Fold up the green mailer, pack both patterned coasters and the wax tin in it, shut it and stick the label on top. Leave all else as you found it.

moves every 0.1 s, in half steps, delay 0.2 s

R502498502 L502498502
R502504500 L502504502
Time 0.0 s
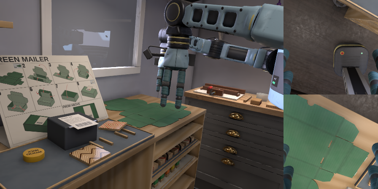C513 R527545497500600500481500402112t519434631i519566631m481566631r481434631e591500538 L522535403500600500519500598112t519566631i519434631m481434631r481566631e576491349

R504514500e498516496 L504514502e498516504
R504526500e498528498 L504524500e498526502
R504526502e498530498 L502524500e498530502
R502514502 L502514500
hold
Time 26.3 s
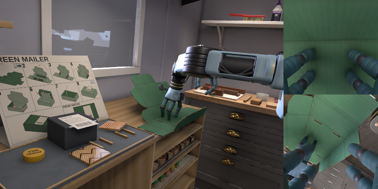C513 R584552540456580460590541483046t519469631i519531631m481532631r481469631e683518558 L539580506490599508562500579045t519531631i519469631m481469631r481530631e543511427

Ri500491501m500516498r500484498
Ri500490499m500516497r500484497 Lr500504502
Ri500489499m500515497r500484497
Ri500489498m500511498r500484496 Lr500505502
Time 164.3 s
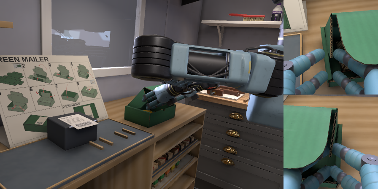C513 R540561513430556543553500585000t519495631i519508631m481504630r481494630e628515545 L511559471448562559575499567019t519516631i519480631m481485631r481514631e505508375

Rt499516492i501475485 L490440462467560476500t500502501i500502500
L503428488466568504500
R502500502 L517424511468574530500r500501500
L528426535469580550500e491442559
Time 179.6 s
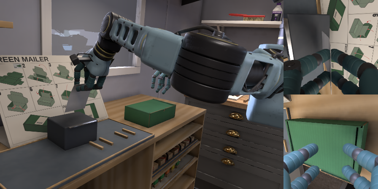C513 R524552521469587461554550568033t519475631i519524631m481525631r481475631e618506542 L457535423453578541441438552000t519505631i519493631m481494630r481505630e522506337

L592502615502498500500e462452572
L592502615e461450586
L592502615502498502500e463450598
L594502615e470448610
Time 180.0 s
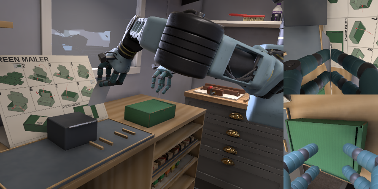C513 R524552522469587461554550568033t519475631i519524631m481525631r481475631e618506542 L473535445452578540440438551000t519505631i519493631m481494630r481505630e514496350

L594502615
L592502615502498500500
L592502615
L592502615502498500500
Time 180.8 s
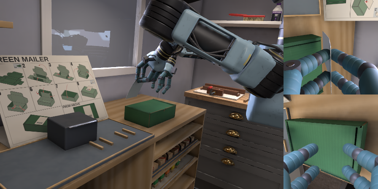C513 R524552522469587461554550568033t519475631i519524631m481525631r481475631e618506542 L503536483450578539440437549000t519505631i519493631m481494630r481505630e511483388

L545500556
L519500519502500500500
hold
L500498494502500500500
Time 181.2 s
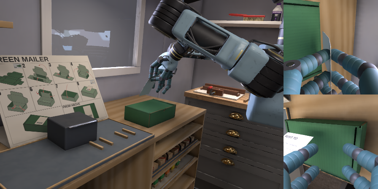C513 R524553522469586461554550568033t519475631i519524631m481525631r481475631e618506542 L517536500449577539440436548000t519505631i519493631m481494630r481505630e516482408

hold
hold
hold
L498500496
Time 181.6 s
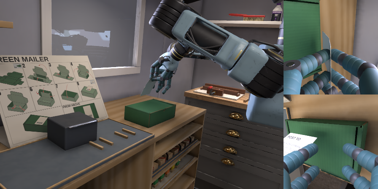C513 R524552522469587461554550568033t519475631i519524631m481525631r481475631e618506542 L517536501449577539440436548000t519505631i519493631m481494630r481505630e517482409

hold
hold
hold
hold
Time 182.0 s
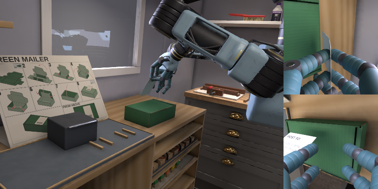C513 R524552522469587461554550568033t519475631i519524631m481525631r481475631e618506542 L516536500449577539440436548000t519505631i519493631m481494630r481505630e516482408

L506526494509500514500
L509554489519500523500
L515572485524500529500m500513493
L519572483521502525500e501520520
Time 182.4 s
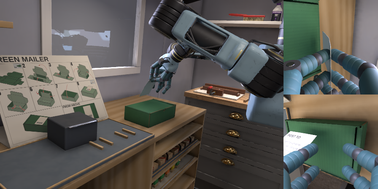C513 R524552522469586461554550568033t519475631i519524631m481525631r481475631e618506542 L517540500445572542444430545000t519505631i519493631m481494630r481505630e516483409

L523564481513502515500
R500500494 L525556479506500508500
R483506475 L523550481
R461516450 L521546481
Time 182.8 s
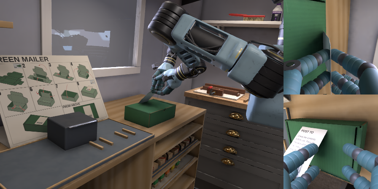C513 R524552522469586461554550568033t519475631i519524631m481525631r481475631e618506542 L520552497438561549453420538000t519505631i519493631m481494630r481505630e516486412

R446522433 L517544483
R440524427 L513540485
R442522429 L511536489498500498500
R448524435 L508530492
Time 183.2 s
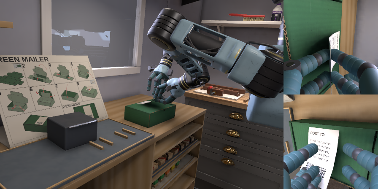C513 R517555514469587461554550568033t519475631i519524631m481525631r481475631e613507540 L523559495437560549453420537000t519505631i519493631m481494630r481505630e516489414

R463524450 L506520496498500498500
R478526465
R489528479
R495528486
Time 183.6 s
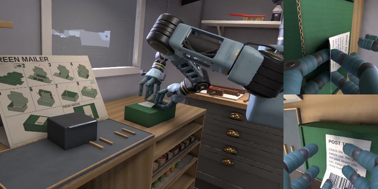C513 R509560504469587461554550568033t519475631i519524631m481525631r481475631e603509534 L524564494438561549452421538000t519505631i519493631m481494630r481505630e516492416

R498518492
Ri500502501m500502501
Ri500504502
Ri500505502m500505502
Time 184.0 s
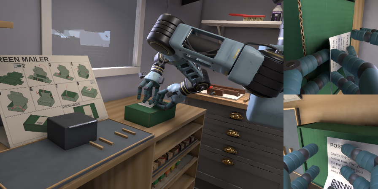C513 R508563502469587461554550568031t519475631i519522630m481522630r481475631e601511532 L524564494438561548452421538000t519505631i519493631m481494630r481505630e516493416

Ri500506502m500506502
Ri500507502m500507502
Ri500508503
R500510496m500508503 Lt500491496i500511495m500509496r500491496
Ri500509503m500508503 L502494498500502498500t500497499i500504499m500503499r500497499
Ri500509503m500509503 L502490498t500501500i500499500m500499500r500501500
Ri500510503 L502486498498500498500t500503500i500497500m500497500r500503500
Ri500511502m500510502 L502484498498500498500t500505499i500495499m500495499r500505499
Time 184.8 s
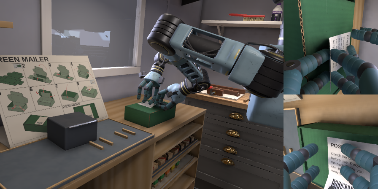C513 R508563502469587461554550568030t519475631i519522630m481522630r481475631e601511532 L524564494438561548452421538000t519505631i519493631m481493630r481506631e516493416

Ri500511502m500511502 Lt500510500i500492499m500491500r500509500e502488498
Ri500512502 L504492496t500508500i500494498m500491500r500507500
Rm500512502 L506494494i500496498m500492500
Ri500513502 Lm500495500
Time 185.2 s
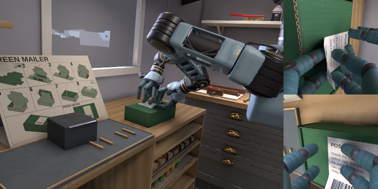C513 R508563502469587461554550568031t519475631i519522631m481522631r481475631e601510532 L524562494439563548451422539009t519510631i519485632m481487631r481510630e516492415

Rm500512502 L506496494i500501498m500499500
Rm500513502 L506496494i500502498m500504500
Ri500514502 L506496494i500503498
Rm500513502 L506496494i500504498m500504500
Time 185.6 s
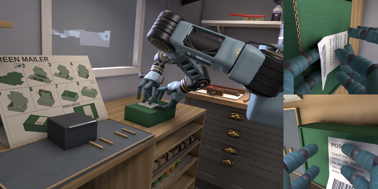C513 R507562502469587461554550568032t519475631i519523631m481523631r481475631e601510532 L524562494439563549451422539019t519515631i519479632m481480631r481515631e516491415

Ri500514502m500514502 Li500504498
Ri500515502 L506496494i500504498m500502500
Rm500514502 Li500504498m500502500
Rm500514502 Li500503500
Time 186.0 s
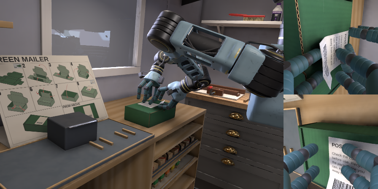C513 R507562502469587461554550568032t519475631i519523631m481524631r481475631e600510532 L525562494439563549451422539018t519515631i519481631m481484631r481515631e516491415

Ri500515502m500514502 L500500498i500502501
Rm500514502 Lr500500501
L502500498
Rm500515502 L504500498i500500501
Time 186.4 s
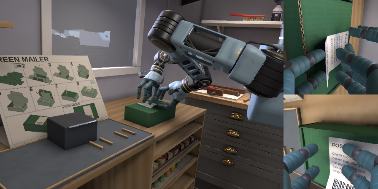C513 R507562502469587461554550568033t519475631i519524631m481524631r481475631e600510532 L525561493439563548451422539014t519515631i519485630m481485631r481515631e516491415

Ri500516502 L512498491500500498500
L517496487498500496500
L513496487
hold
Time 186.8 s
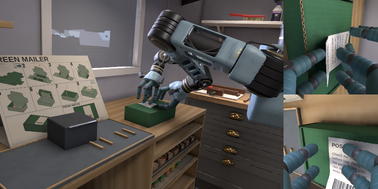C513 R507562502469587461554550568033t519475631i519524631m481524631r481475631e600510532 L527561492439563548451422539014t519515631i519485631m481485631r481515631e516490415

Rm500515502
hold
Ri500516503m500516502
Ri500517503
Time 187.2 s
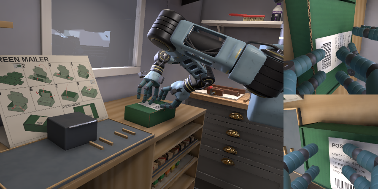C513 R507562502468587461554550568033t519475631i519524631m481524631r481475631e600510532 L528561491440564548450423540014t519515631i519485631m481485631r481515631e516490414

hold
hold
L500502502
hold
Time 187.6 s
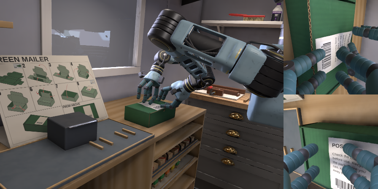C513 R507562501468587462554550568034t519475631i519525631m481525631r481475631e600510532 L528561491440564548450423540014t519515631i519485631m481485631r481515631e516490414

hold
hold
Ri500517502 L513490481494500492500
R504514500500500498500 L518480457487500485500
R514502499504500494500 L500464426483500479500
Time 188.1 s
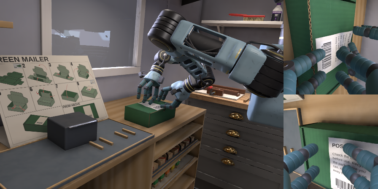C513 R507562501468587462554550568034t519475631i519525631m481525631r481475631e600510532 L528561490440565547449424541014t519515631i519485631m481485631r481515631e516490414

R528490497511500487500m500516502 L471456405481502477500e471466379
R540494490531500472500e481452481 L446450393477508481500
R547504483550500459500m500511501 L434450391475514485500m500499500
R549510479558500455500i500507500m500499500 L424450394472522492500
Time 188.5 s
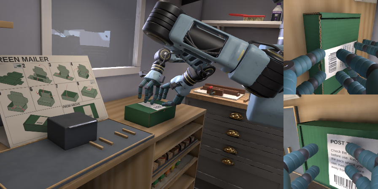C513 R510561501472590465556545570040t519475631i519531633m481533632r481475631e601509532 L527555478449575541442434548014t519515631i519485631m481485631r481515631e512486403

R545514478554500459500i500502500m500489499 L416454396472528494500
R539512480537500472500i500492499m500487498 L413456401470530496500
R533512480519500485500i500487498m500489498 L417458406472530496500
R523514487i500488498 L442470435480520497500
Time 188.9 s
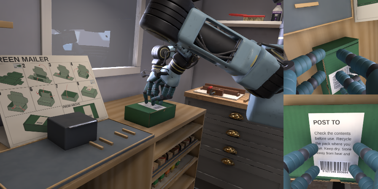C513 R518564498496600495562507578048t519475631i519539633m481533633r481475631e594499525 L513547460458584534446447565014t519515631i519485631m481485631r481515631e510485374

R516520495
R508516500i500496499
R504510502i500497500
R504494502 L500500500498500502500
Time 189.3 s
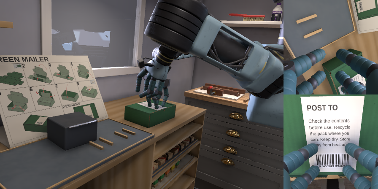C513 R521565496499600501562500578037t519475631i519527631m481525631r481475631e592498523 L504543450464588530453455576014t519515631i519485631m481485631r481515631e513489358

R502478500i500498500m500499500r500501500
R502460500t500504499i500494498m500493498r500507498
R504452500t499500500i500499500m500499500r500499500
R504464500t500499500i500501500m500501500r500499500
